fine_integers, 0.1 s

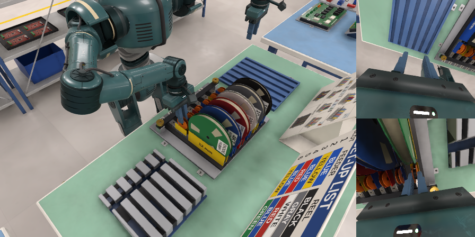R 359 -112 96, 21 0 -98, -1 -100 0, 11. L 321 363 218, 1 1 -100, 11 -99 -1, 40. Base. Camera 733 -545 757, -44 48 -76, 73 68 1
35896,-11157,9564,-31230,87,-3289,1074,32086,36339,21843,-31256,-1671,-156,3987,0,0,0

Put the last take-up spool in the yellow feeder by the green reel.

35894,-11157,7863,-31228,89,-3315,0,32074,36360,21856,-31264,-1670,-154,3987,-1,1,-1
